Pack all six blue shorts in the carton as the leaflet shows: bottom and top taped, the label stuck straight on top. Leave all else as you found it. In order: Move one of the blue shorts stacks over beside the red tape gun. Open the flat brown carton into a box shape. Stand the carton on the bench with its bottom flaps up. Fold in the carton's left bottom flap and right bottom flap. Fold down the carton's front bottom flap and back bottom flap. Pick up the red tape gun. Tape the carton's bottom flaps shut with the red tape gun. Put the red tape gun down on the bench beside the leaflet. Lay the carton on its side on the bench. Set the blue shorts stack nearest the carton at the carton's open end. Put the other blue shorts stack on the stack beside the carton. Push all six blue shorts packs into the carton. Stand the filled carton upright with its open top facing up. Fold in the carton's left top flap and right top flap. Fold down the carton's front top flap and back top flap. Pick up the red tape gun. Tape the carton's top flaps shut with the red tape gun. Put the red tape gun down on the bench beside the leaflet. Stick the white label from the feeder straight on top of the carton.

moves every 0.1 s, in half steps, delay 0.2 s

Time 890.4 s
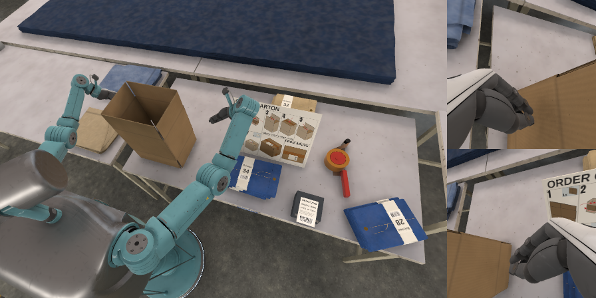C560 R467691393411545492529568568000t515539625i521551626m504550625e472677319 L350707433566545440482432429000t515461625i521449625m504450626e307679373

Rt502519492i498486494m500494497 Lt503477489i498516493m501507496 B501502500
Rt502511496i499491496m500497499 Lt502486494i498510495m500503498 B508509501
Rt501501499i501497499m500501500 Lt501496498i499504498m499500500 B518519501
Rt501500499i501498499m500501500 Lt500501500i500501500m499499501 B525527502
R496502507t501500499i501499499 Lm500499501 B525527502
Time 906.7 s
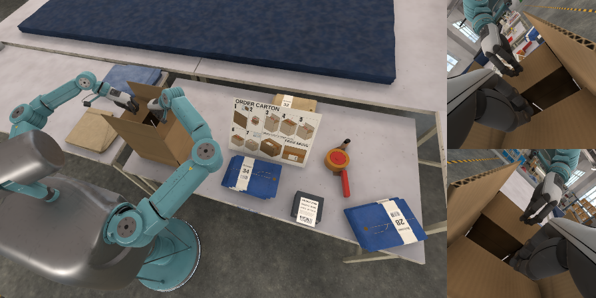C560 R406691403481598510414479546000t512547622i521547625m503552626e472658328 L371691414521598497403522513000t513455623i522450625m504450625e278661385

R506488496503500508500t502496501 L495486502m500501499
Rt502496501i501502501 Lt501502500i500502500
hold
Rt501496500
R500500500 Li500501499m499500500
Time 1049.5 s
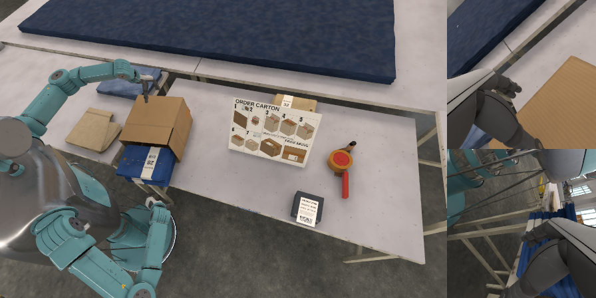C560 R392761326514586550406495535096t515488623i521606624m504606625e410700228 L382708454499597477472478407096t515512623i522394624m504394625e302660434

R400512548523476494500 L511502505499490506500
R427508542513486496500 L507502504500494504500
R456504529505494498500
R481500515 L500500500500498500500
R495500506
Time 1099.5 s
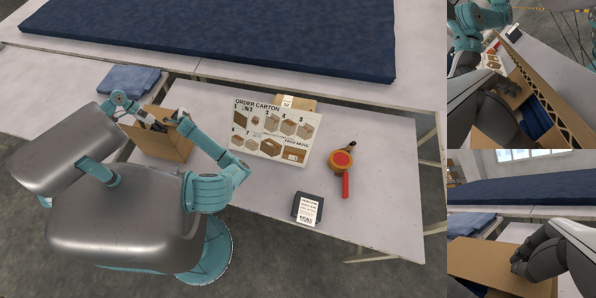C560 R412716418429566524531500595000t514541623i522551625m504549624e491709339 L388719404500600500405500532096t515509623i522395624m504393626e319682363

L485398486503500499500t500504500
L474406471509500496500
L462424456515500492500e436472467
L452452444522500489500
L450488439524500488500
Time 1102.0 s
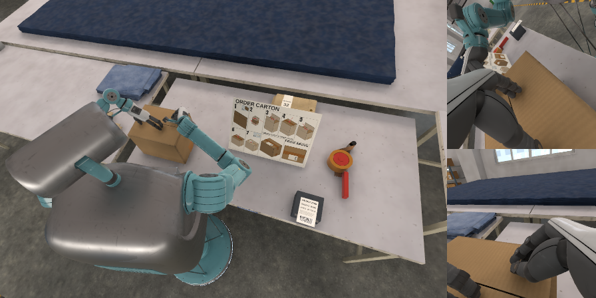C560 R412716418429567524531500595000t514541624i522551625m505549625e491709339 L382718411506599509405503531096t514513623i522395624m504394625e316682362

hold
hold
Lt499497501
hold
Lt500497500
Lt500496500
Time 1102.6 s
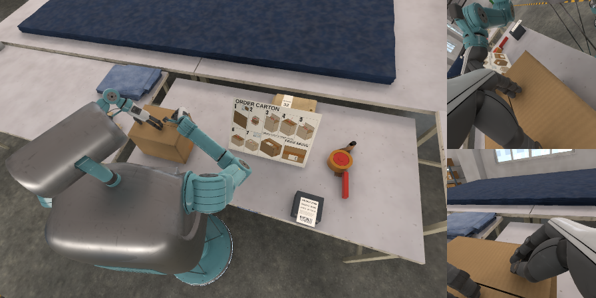C560 R412716418429567524531500595000t514541624i522551625m505549625e491709339 L382718411506599509405503531096t514512623i522395624m504393625e316682362

R499504502 L500500500
R495496502 L499490497501502498500t499494501
R487480507 L497472487504502497500t500495501
R483458516 L491452473504500496500t501496501
R482444527 L487442460506500496500t502497501
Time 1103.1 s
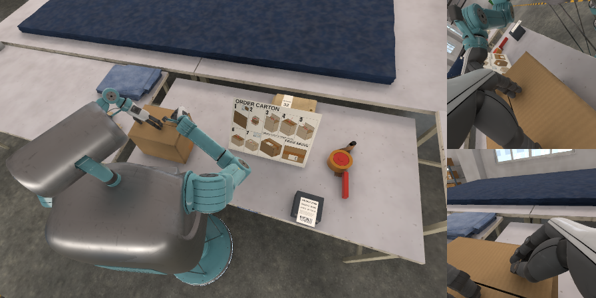C560 R411714419429567523531500595000t515541624i522551625m505549625e490709340 L382715410506599511405503532096t513509622i522395624m504393625e315681361

R489440535 L482440451506500496500t502499501
R497446537 L484448452505500498500t501503501e456478476
R504462531 L489466463503500499500t501505500
R505478521 L494482477501500498500
R504490511 Lt500502499
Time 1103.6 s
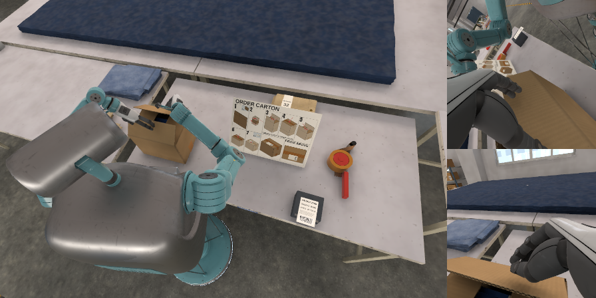C560 R408701426430567523531500595000t515541624i522551625m505550625e486703349 L378703400508598516405503532096t515509624i522395624m504393625e306677356

L499498497
hold
hold
hold
hold
R498502499
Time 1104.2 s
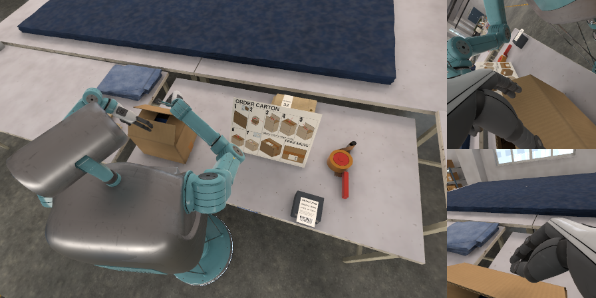C560 R409699428429567523531500595000t515541624i522551625m505550625e485701351 L378701398509598516405504532096t515512623i522395624m504393625e303676354

Re504496502
R500502500
hold
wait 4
R500486500e508486511 L499486502
R500468500t500498500i500502500m499503500e515472523 L499468502
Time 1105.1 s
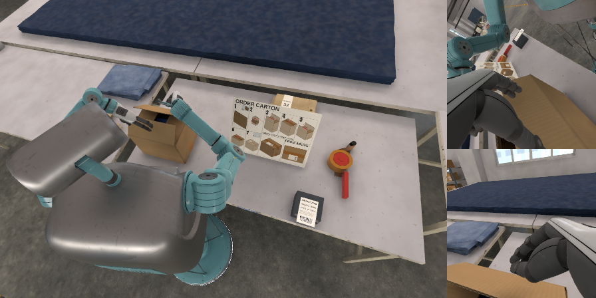C560 R409700428429567523531500595000t515541624i522551625m505550625e486701351 L378701398509598516405504532096t515512623i522395624m504393625e303676354

R500444500t500487501i501513502m499509500e510464530 L500444500
R500432500t500478501i500521501m500521502e499464529 L500430500
R498436499t500478500i500521500m500522500e494470524 L498438499
R500458500i499515499m500517500e495480515 L498458499
R500480500t501494500i499507499m500508499e498490508 L500480500
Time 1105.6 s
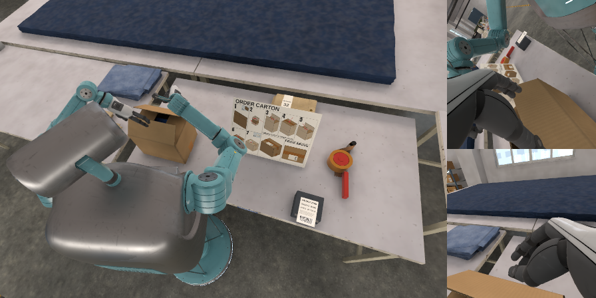C560 R409687428429567524531500595023t514527625i522566627m504564626e487693358 L378689398509598516405504532096t515512623i522395624m504393625e304671358

L502494501
hold
hold
hold
B499498501
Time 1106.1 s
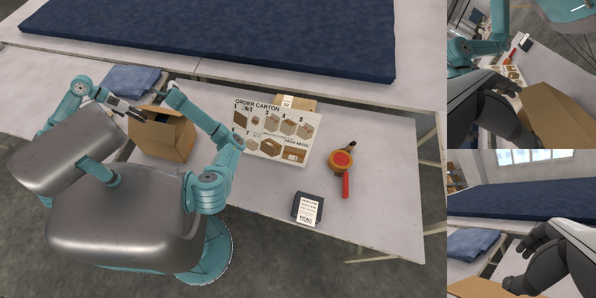C560 R409684428429567523531500595044t515517625i521576625m504576626e487691359 L378685398509598516405504532096t515512623i522395624m504393625e305669359

B497493502
B495485505
R503498499 B492476508
B490468510
B487462512
B485456514
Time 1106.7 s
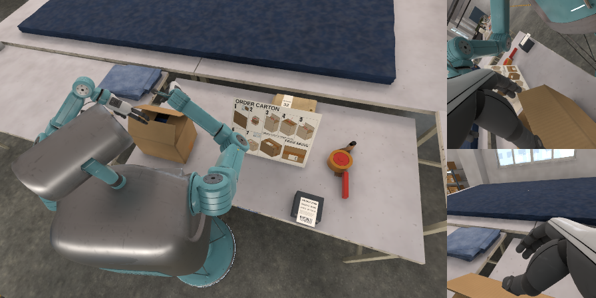C560 R414684425429567522530500596044t515517625i521576625m504576626e495691356 L383685394509598516405504530096t515512623i522395624m504393625e313669352

B484450516
B483446517
B481442519
B480439520
B480437520
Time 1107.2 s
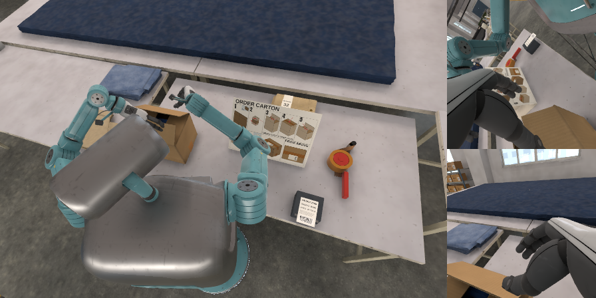C560 R433683415428567518524500597044t515517625i521576625m504576626e518691351 L404685382508598517403504524096t515512623i522395624m504393625e337669335

B479435520
B479435521
B480436521
B480438520
B481440519
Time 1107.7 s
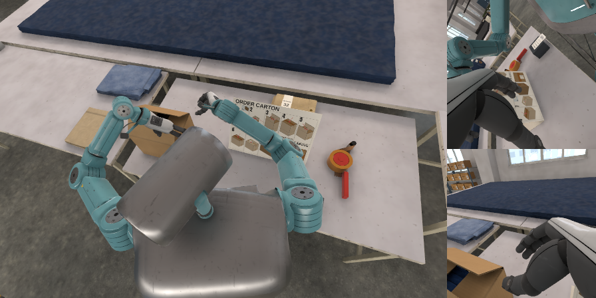C560 R458683403427567512516500599044t515517625i521576625m504576626e549691346 L432685368507598518401504516096t515512623i522395624m504393625e369669316

B482444518
B483449517
B485454515
B487459513
B488465511
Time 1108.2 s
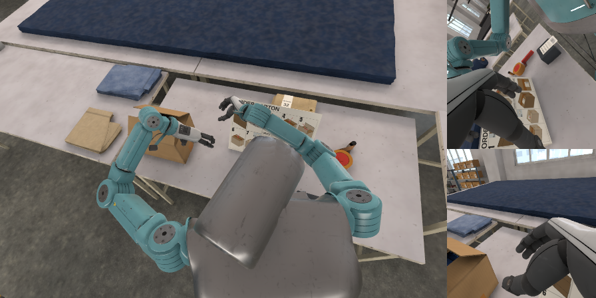C560 R481683394426567507509500600044t515517625i521576625m504576626e574691344 L458685358505598518401504509096t515512623i522395624m504393625e398669302

B490473509
B493481507
L496500500 B496488504
hold
hold
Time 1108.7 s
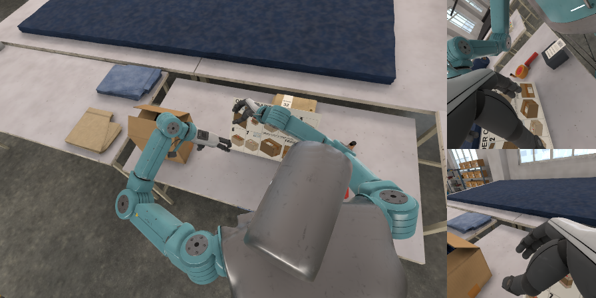C560 R492683390426567504505500600044t515517625i521576625m504576626e585691344 L470685353504598518400503506096t515512623i522395624m504393625e410669296

hold
hold
hold
hold
hold
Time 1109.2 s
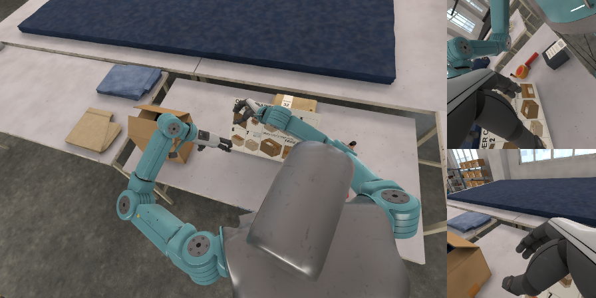C560 R493683390426567504505500600044t515517625i521576625m504576626e586691344 L471685353505598518400504506096t515512623i522395624m504393625e411669296

hold
hold
R502482501e505482512
R503460499501498498500e510460525
R511428496500494496500e508442533
R522404496499490493500e502432535
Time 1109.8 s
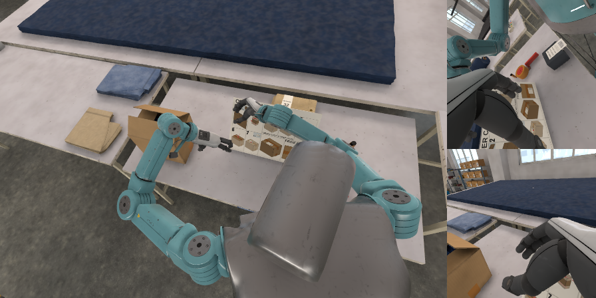C560 R493679390426567504505499600044t515517625i521576625m504576626e587687346 L471685353505598518400504506096t515512623i522395624m504393625e411669296

R539396493499482488500e513428531
R558406487501472485500
R582434481505464482500
R600466475508460479500
R611500471512460481500
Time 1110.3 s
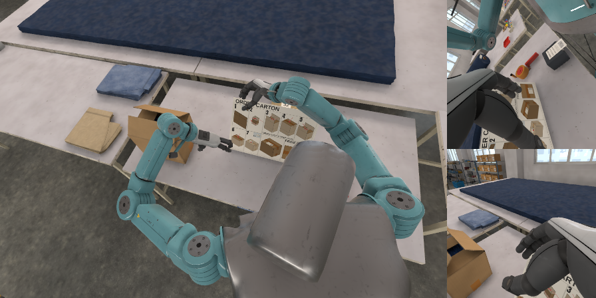C560 R504657388433574493488499599044t515517625i521576625m504576626e591673353 L471685353505598518400504506096t515512623i522395624m504393625e411669296

R614526466514462482500
R611546462518464482500
R608556463520468483500
R607562462519472485500
R604566459519474485500e600532423
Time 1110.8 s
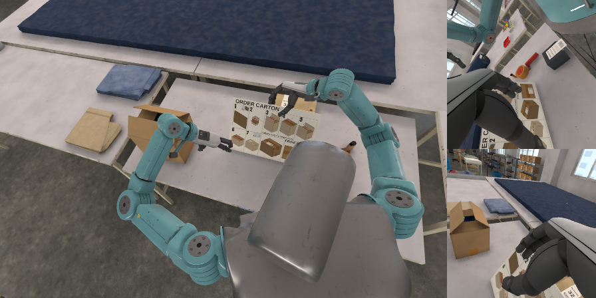C560 R533662379451586484455491589044t515517625i521576625m504576626e615673348 L471685353505598518400504506096t515512623i522395624m504393625e411669296

R601570455520474483500e596528412
R599570456522476482500e595514400
R591566459520480483500
R583562461519482485500
R575558462517482484500e556498403
